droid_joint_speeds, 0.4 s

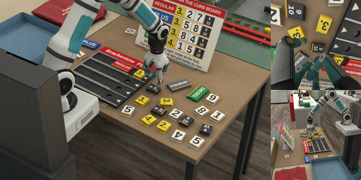R joints 16 30 111 1 40 -63, 534 -133 76, -1 1 -100, 69 72 0, 63, tips 0 -53 147, -20 7 93, 19 26 147, -19 26 147, 13 4 121. Torso joints 665. Base. Camera -823 -895 1280, 65 42 -63, 54 -84 0

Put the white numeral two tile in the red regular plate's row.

[0.55, 0.04, 0.02, -0.05, -0.06, 0.94, 0.60, 0.000, 0.000, 0.000, 0.000, 0.000, 0.000, 0.000, 0.000, 0.000, 0.000, 0.000, 0.000, 0.000, 0.000, 0.000, 0.000, 0.000, 0.000, 0.000]
